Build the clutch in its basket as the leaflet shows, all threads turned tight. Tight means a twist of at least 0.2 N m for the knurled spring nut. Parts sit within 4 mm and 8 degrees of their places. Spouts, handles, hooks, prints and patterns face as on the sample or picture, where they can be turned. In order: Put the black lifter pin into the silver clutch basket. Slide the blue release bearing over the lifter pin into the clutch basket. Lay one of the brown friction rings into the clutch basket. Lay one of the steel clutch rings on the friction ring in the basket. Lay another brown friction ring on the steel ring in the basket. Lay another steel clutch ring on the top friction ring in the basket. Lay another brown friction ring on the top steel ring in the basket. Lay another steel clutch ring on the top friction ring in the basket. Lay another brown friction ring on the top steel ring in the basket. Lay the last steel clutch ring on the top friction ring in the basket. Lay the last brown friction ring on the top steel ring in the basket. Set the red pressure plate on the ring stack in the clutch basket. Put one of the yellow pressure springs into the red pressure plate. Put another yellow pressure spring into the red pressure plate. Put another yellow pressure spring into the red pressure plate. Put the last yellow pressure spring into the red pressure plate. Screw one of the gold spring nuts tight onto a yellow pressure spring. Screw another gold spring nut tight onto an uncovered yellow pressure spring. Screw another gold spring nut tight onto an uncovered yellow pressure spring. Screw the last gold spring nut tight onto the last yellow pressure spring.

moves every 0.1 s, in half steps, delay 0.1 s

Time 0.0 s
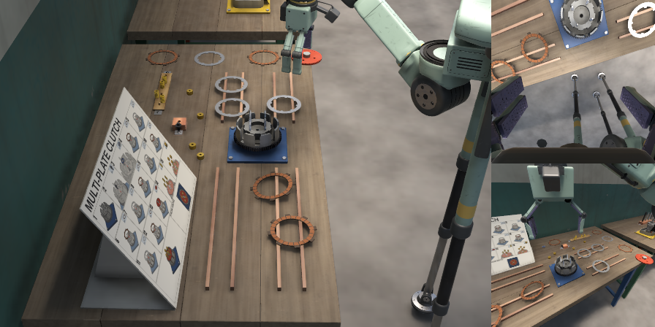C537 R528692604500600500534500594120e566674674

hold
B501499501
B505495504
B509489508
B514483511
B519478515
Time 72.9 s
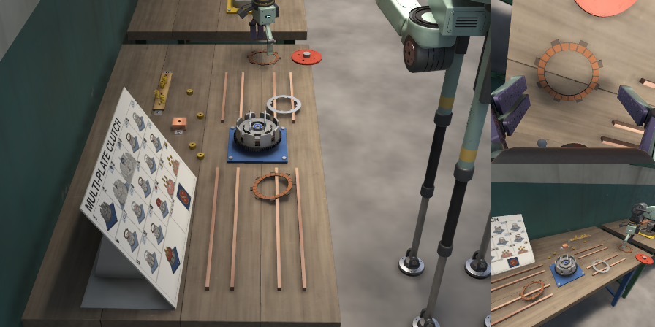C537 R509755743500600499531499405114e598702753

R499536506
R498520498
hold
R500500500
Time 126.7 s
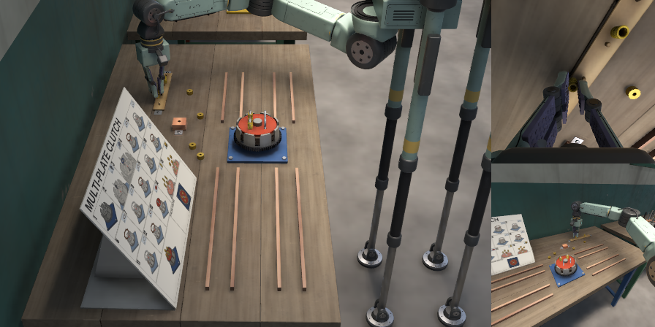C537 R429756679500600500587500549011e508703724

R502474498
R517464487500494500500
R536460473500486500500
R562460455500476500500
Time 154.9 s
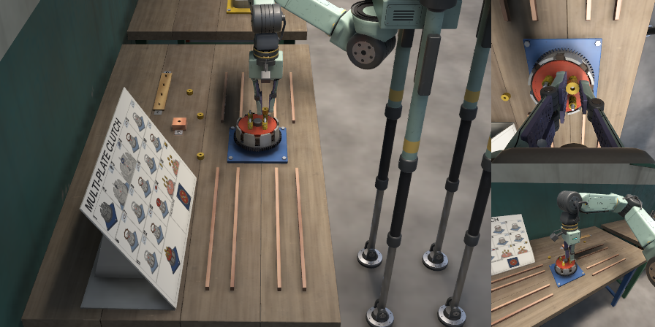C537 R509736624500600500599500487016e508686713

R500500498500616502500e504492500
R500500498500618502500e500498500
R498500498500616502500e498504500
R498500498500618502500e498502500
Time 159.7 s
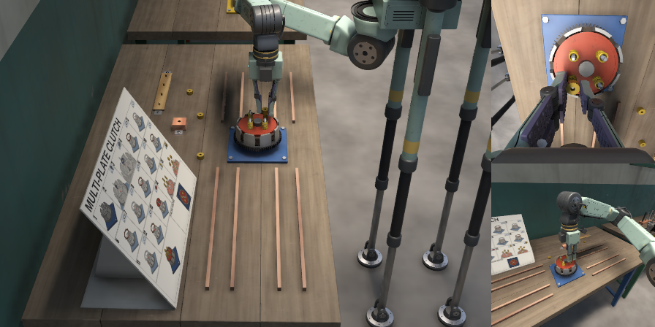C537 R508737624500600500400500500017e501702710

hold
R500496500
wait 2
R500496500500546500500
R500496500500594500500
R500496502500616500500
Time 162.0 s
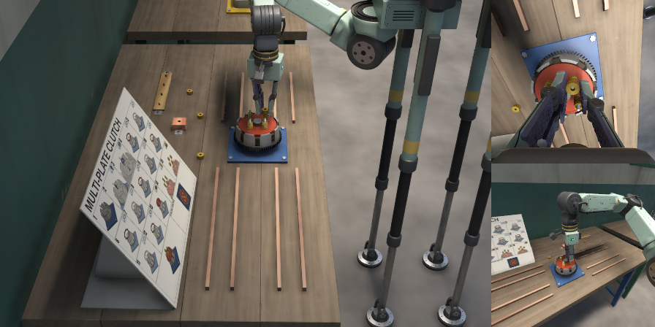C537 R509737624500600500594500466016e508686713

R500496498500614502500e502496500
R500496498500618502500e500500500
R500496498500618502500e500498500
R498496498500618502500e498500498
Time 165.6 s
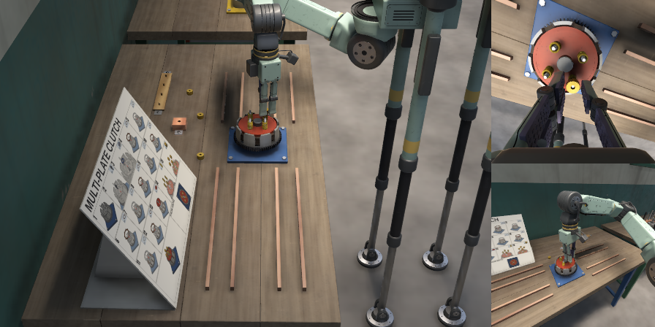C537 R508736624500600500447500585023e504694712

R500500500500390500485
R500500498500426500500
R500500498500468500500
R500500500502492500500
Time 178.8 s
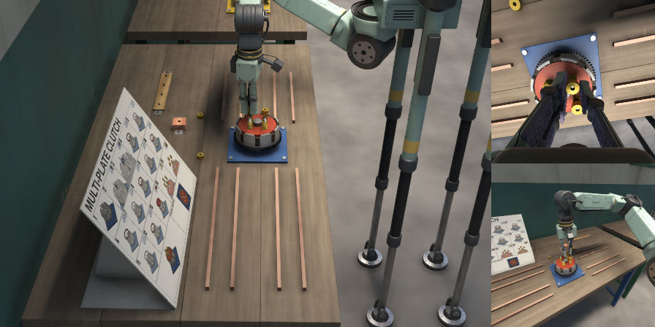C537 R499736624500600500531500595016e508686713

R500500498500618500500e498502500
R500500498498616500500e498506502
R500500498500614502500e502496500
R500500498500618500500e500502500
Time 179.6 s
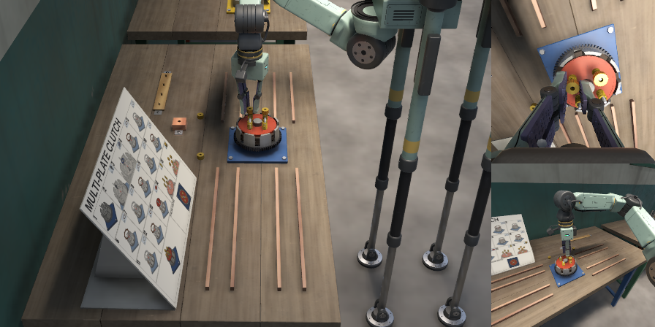C537 R499736624500600500591500459016e508686713

R498498498500616502500e502496500
R498498498500616502500e504492500
R498498498500616502500e498502500
R498498500500616502500e502494498
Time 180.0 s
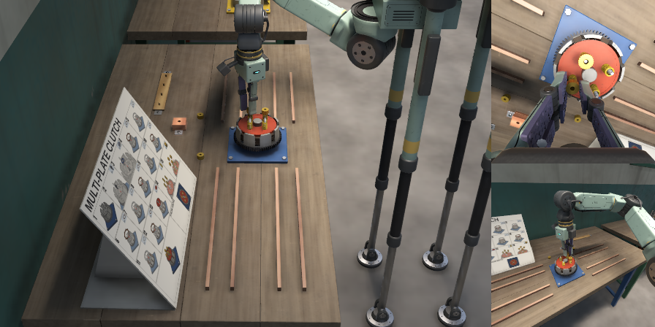C537 R499736624501600500530500405016e508686713

R498498500500614502500e502496500
R498498500500608502510e504490498
R498498500500572500506
R500498498500524500500
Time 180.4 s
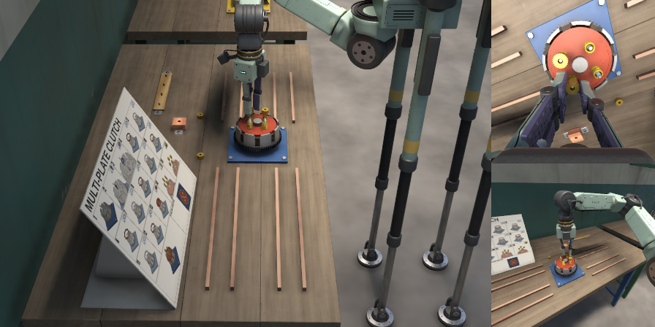C537 R498736624500600499454500411018e508686713

R500500500502462500500
R502500500502412502500
R500502500500388500500
R502500500500382500500e478552494
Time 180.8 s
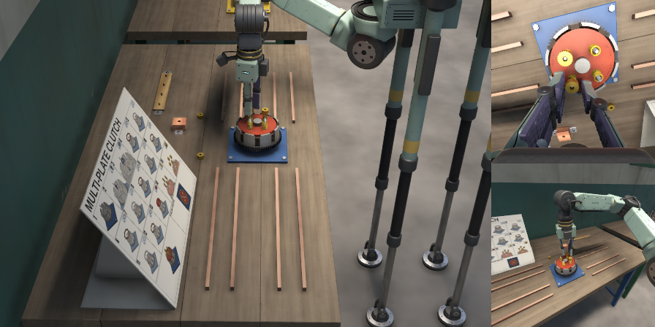C537 R499736624500600500488500401023e507687713

R500500500500384500500e486532495
R502500500500384500500e494514497
R500500500500384500500e500498500
R500500502500384500500e500500500
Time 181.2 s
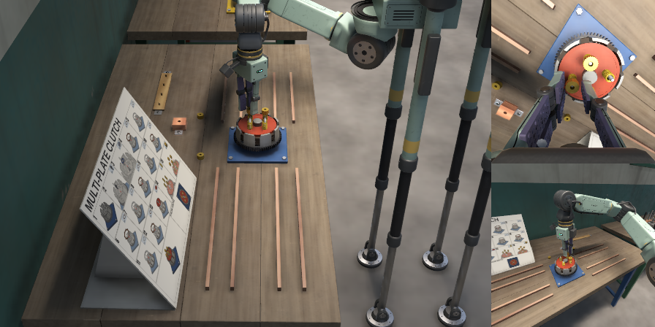C537 R499736624500600500565500424023e504694712

R500500502500384500500e502496500
R500500502500384500500e500502500
R500500500500384500500e502496500
R500500500500382500500e500502502
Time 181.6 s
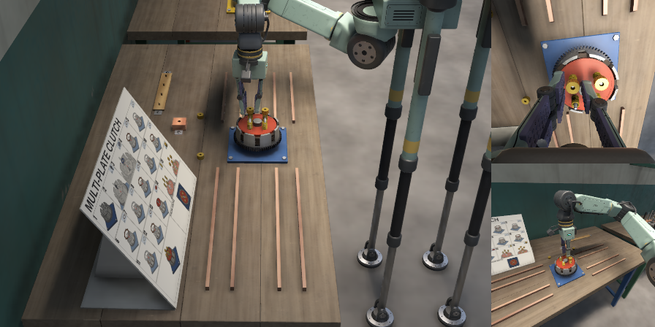C537 R499736624500600500600500499023e504694712

R500500502500386500500e500500500
R500500500500384500500e498504500
R500500500500384500500e500500500
R500500500500384500500e500502500
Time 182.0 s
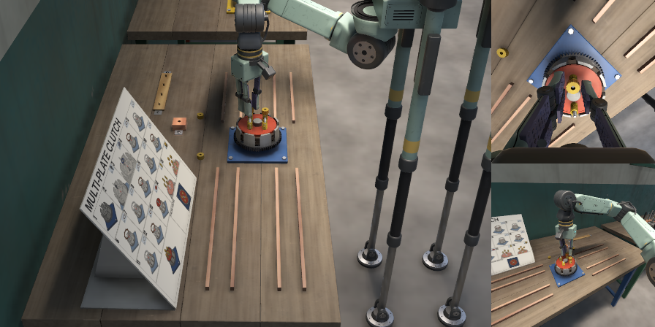C537 R499736624500600500568500573023e504694712

R498500502500384500500e502496500
R498500500500382500500e498504500
R500500500500384500500e500498500
R500500500500390500485e500500500
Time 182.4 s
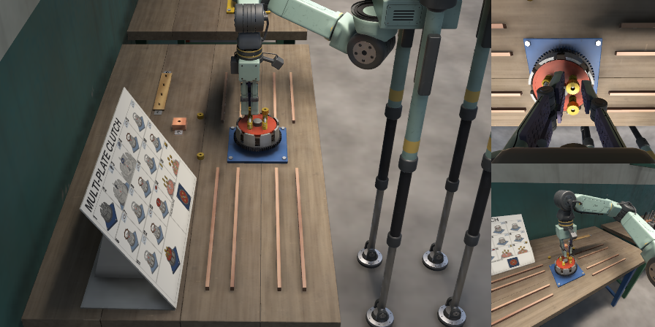C537 R499736624500600500491500600023e504695712

R500500500500428500500
R500500500500476500500
R500500500500538500500
R500500500500588500500
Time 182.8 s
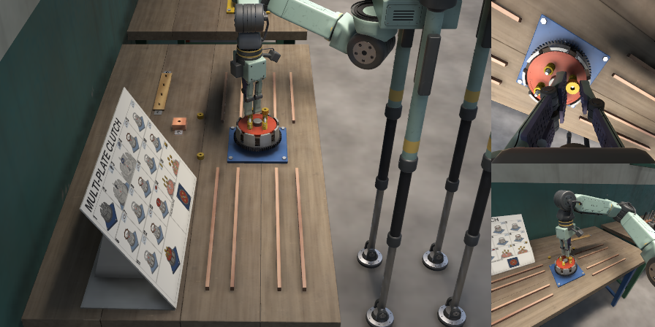C537 R499736624500600500455500589017e504695712

R500500500500612500500
R500500500500616500500
R500500498500614500500e510476501
R500500498500618500500e506486499
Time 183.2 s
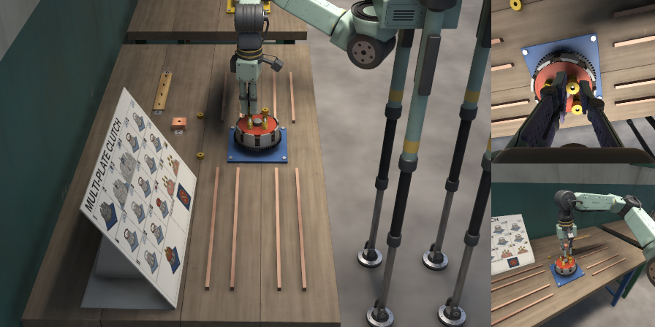C537 R499736624500600500531500595016e507687713

R500500498500616500500e500498498
R500500498500616500500e498504498
R500502498500614500500e498502498
R500502498500614500500e500498496
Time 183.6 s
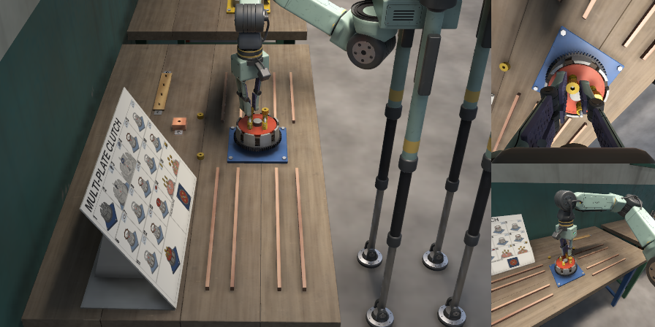C537 R499736624500600500591500541016e508686713

R500502498500618500500e502494496
R498502498500614500500e496504496
R498502498500616500500e496504496
R498502498500616500500e494508496
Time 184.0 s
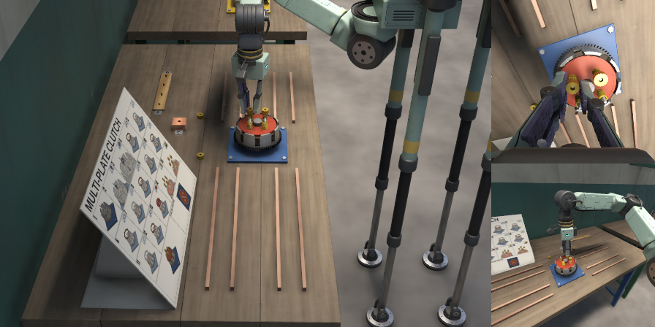C537 R499736624500600500591500460016e508686713

R498502498500616500500e500498498
R498502498500616500500e500498498
R498502498500614500500e496506498
R498502498500616500500e498500498
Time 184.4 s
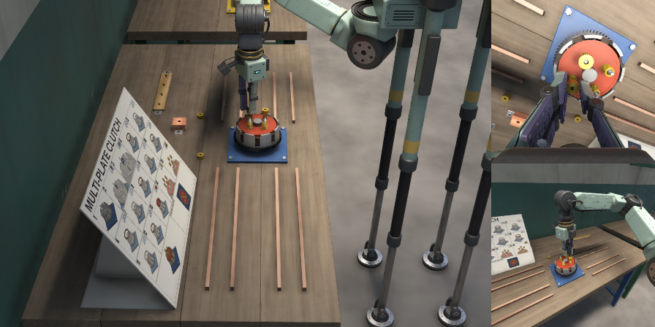C537 R499736624500600500531500405016e508686713

R498502498500616500500e500498498
R498502500500610500510e502498500
R498502500500572500506
R498502500500530500500
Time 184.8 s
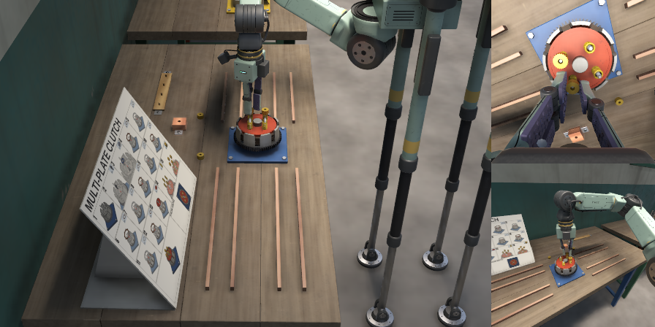C537 R499736624500600500454500411018e508686713

hold
R500498500500502500500
hold
R500500500
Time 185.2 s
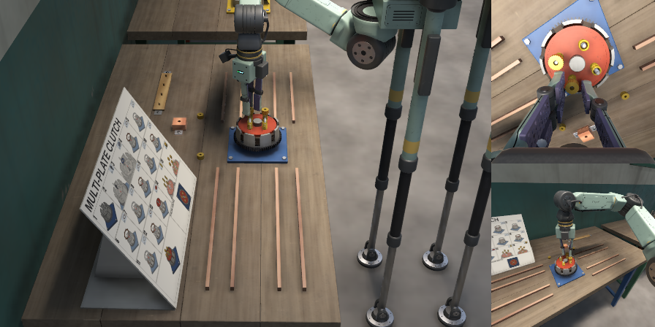C537 R498736624500600500448500414023e509685713

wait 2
R500500500500452500500
R500500500500406500500
R500500498500388500500e474554494
R502500498500386500500
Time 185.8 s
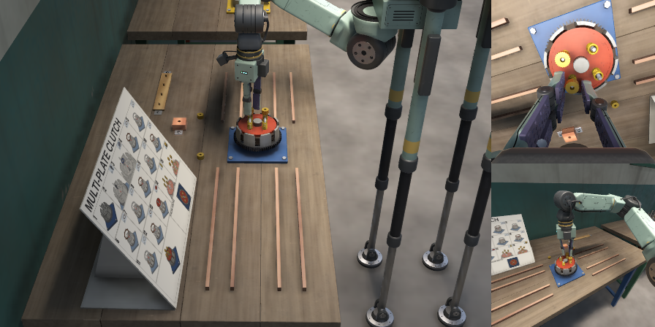C537 R498736624500600500479500402023e507688713

R502502500500384500500e490522495
R500502500500386500500e498506500
R502500500500384500500e504490500
R500500500500384500500
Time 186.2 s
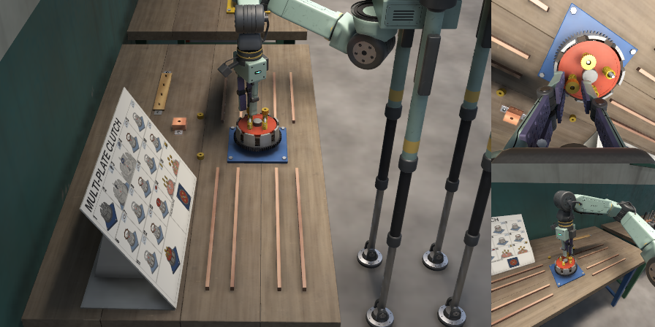C537 R499736624500600500558500418023e504695712

R500500502500382500500e502496502
R500500502500382500500
R500498502500384500500e504492502
R500500500500384500500e500500500
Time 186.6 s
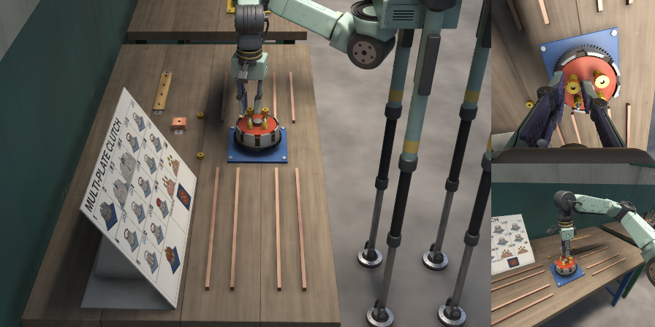C537 R499736624500600500599500488023e504695712

R500500500500384500500e504490500
R500500500500386500500
R500500502500384500500e502496500
R500500500500386500500e500500500
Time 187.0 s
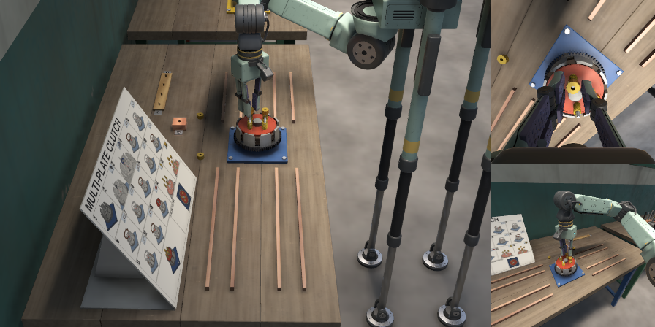C537 R499736624500600500575500566023e504695712

R500500500500386500500e502494500
R498500500500384500500e498506500
R498500502500384500500e502496502
R500500500500392500485e500500500
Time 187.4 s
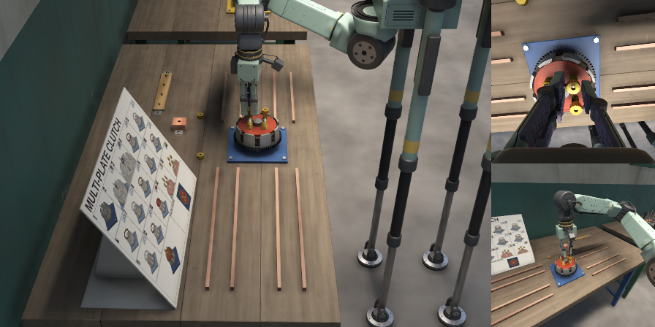C537 R499736624500600500502500600023e504695712

R500500500500428500500
R500500500500476500500
R500500500500538500500
R500500500500588500500
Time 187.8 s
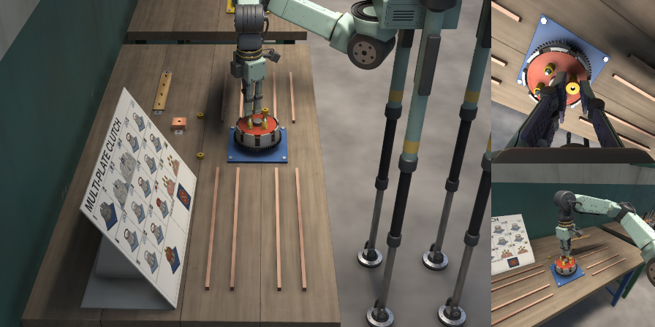C537 R499736624500600500452500588017e504695712

R500500500500612500500
R500500500500616500500
R500500500500616500500e510476501
R500500498500616500500e508484501
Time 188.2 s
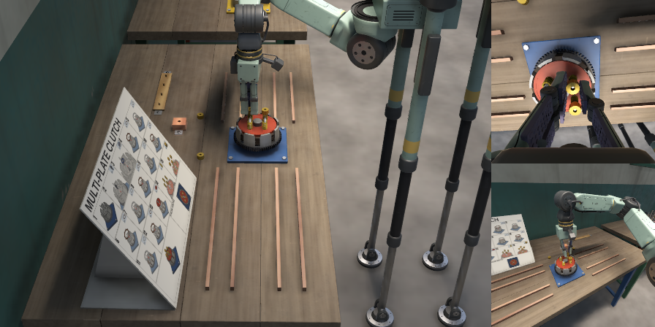C537 R499736624500600500521500598017e507687713

R500500498500616500500e500498498
R500500498500616500500e500498498
R500500498500616500500e496504496
R500500498500616500500e502494498
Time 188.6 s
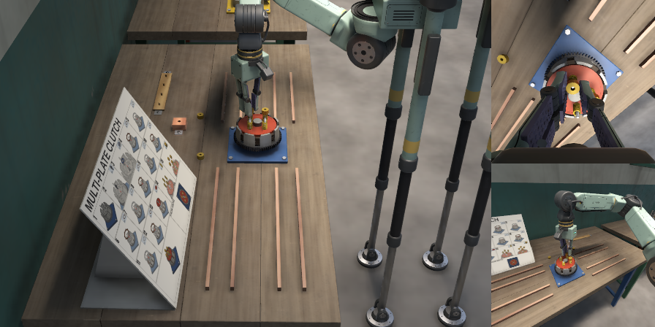C537 R499736624500600500587500550016e508686713

R500500498500616500500e500498496
R500500496500618500500e496504496
R498500496500616500500e496502496
R498500496500618500500e494506496
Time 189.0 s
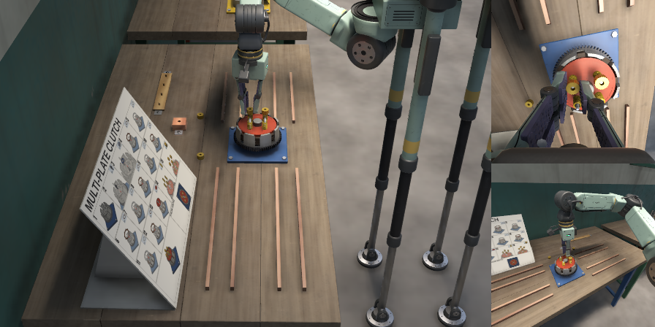C537 R499736624500600500595500469016e508686713

R498500498500614500500e502494498
R498500498500614500500e500500498
R498500498500616500500e500500498
R498500498500616500500e496504498
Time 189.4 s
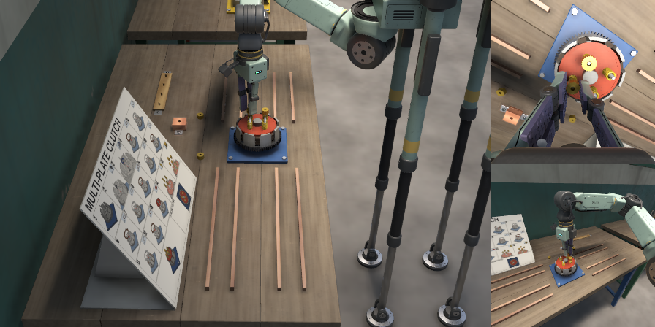C537 R499736624500600500540500409016e508686713

R498500498500618500500e500496498
R498500498500608500510e498502498
R498500498500574500506
R498500498500524500500
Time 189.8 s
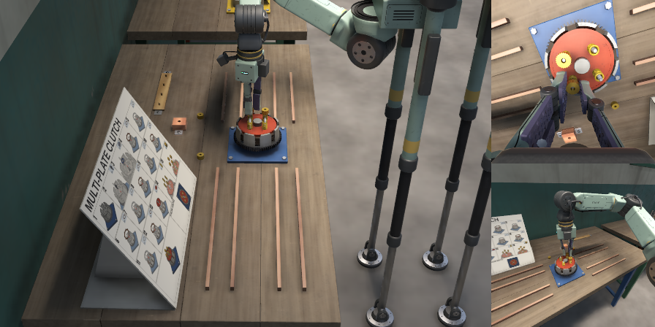C537 R499737624500600500462500408017e508686713

R500500500500460500500e488524497
R500502500500412500500
R500502500500390500500
R500500500500384502500
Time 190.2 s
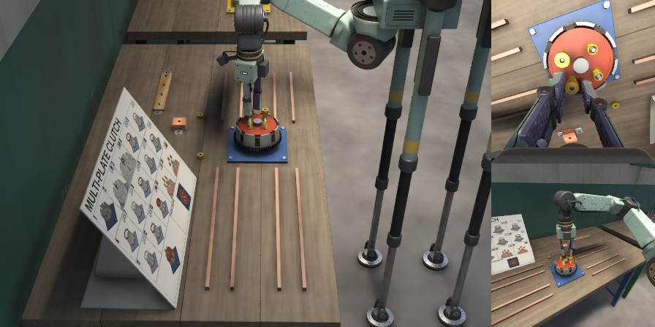C537 R499737623500600500478500402023e506690712

R502500500500384500500e494512497
R502500500502384500500e498502498
R500500502502384500500e502494500
R500500500500382500500e500502502
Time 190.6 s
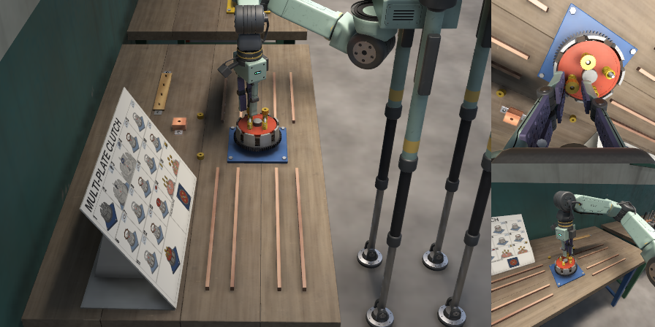C537 R499737624500600500557500418023e504694712

R500500502500382500500e502496502
R500500500500382500500e500504504
R500500502500386500500e502498502
R500500500500386500500e500502500
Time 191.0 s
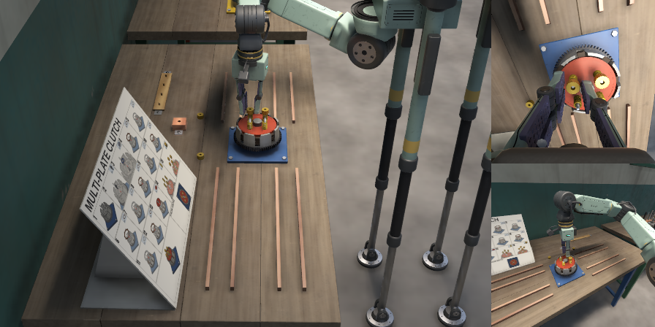C537 R499737624500600500599500489023e504694712

R500500500500386500500e502496500
R500500500500384500500e498506500
R500500502500384500500e500500500
R500500500500384500500e500500500
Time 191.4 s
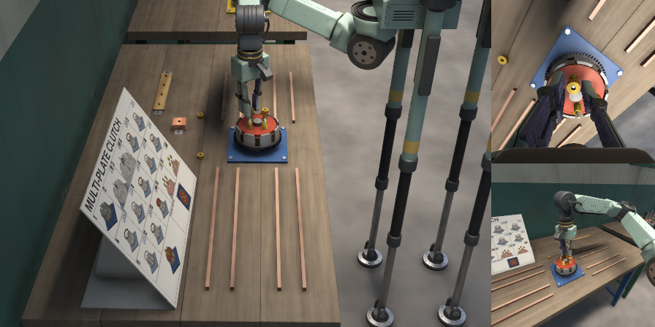C537 R499737624500600500575500566023e504695712

R498500500502386500500e502494500
R498500500500384500500e498504498
R500500500500384500500e500500500
R500500500500390500485
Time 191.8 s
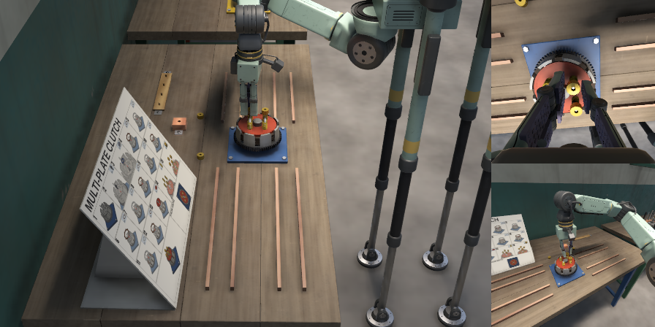C537 R498737624500600500503500600023e504695712

R500500500502428500500
R500500500500468500500
R500500500500492500500
hold
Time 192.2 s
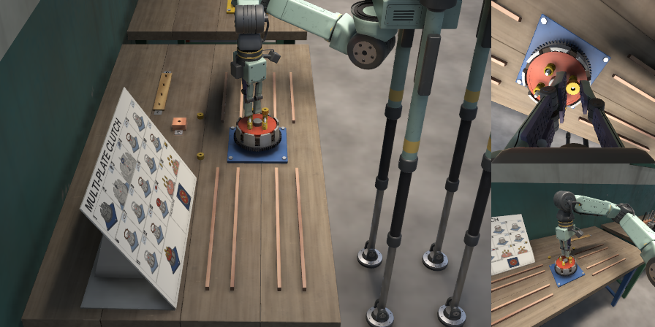C537 R499737624500600500450500587017e503697711

hold
R500500500500548500500e510476505
R500500500500594500500
R500500500500614500500
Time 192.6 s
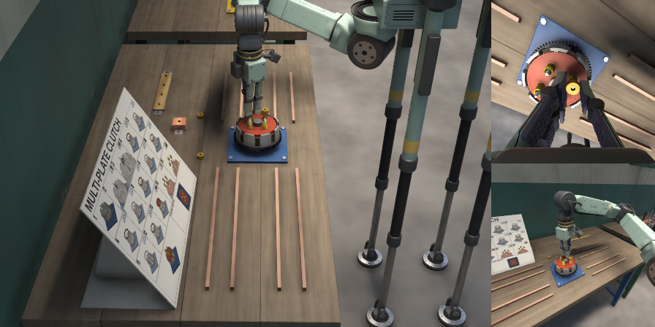C537 R499737624500600500461500592017e504696712

R500500500500616500500
R500500500500614500500e514470503
R500500500500614500500e508482501
R500500500500618500500e504492500
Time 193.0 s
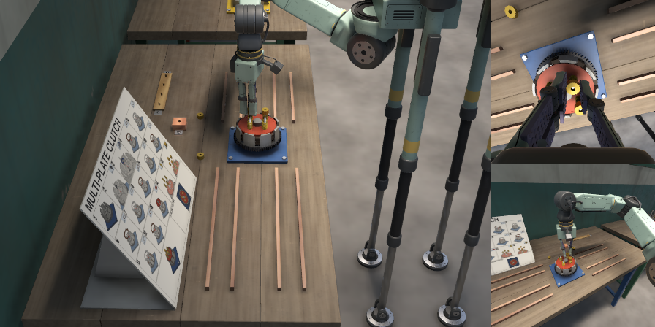C537 R499737624500600500540500592017e508687713

R500500500500618500500e502496500
R500500498500614500500e496506498
R500500498500614500500e502494498
R500500498500616500500e500498498
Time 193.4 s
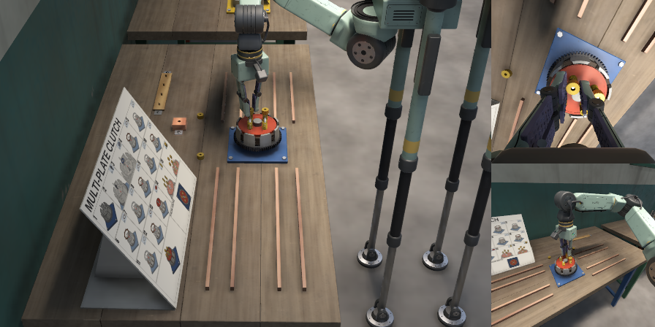C537 R499737624500600500595500530017e508686713

R500500498500618500500e500498498
R500500498500616500500e496506498
R498500498500616500500e496506498
R498500498500616500500e498502498
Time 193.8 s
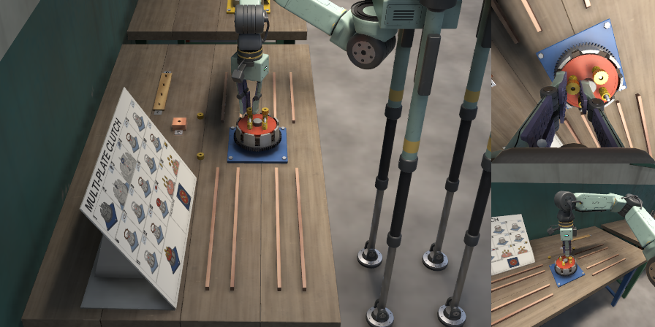C537 R499737624500600500581500442017e508686713

R498500498500618500500e500498498
R498500498500616500500e502494498
R498500498500614500500e498504500
R498500498500616500500e500498498
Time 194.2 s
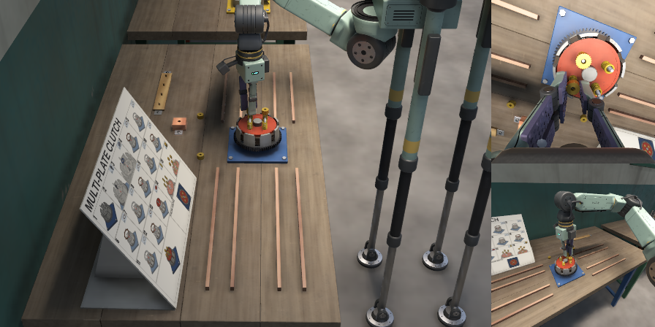C537 R499737624500600500521500402017e508686713

R496500498500608500510e496504496
R496500498500572500506e494508496
R498502500502522500500
R502500500502462500500
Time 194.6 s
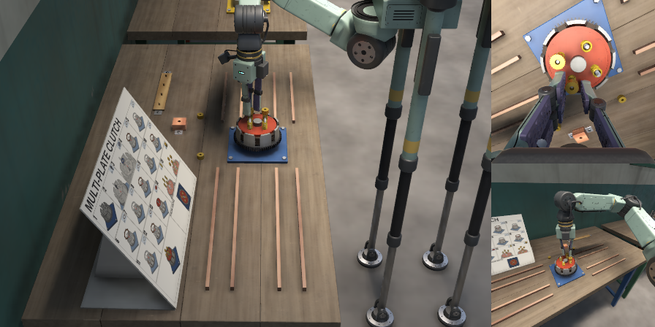C537 R498737623500600499452500412023e507687713

R502500500500412500500
R500500500500388500500e478550494
R500502500500384500500e486534497
R502500500500386500500e496512498
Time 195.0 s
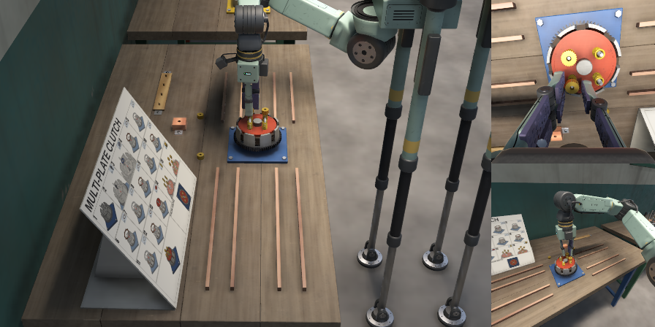C537 R498737624500600500499500400023e505693712

R502500500500384500500e502496500
R500500502500384500500e500500500
R500500502500384500500e502498502
R500500500500384500500e500502502
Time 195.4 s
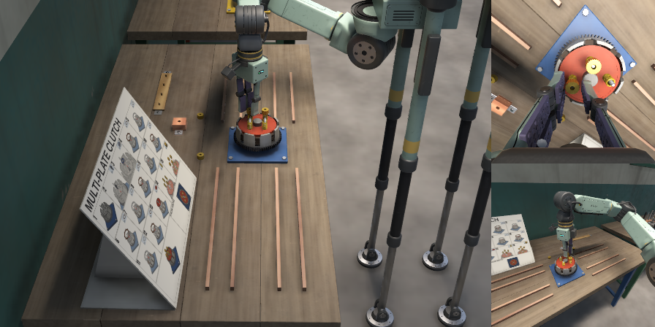C537 R499737624500600500573500432023e504694712

R500500500500382500500e502496500
R500500500500384500500e498504500
R500500502500384500500e500500500
R500500500500386500500e500500500
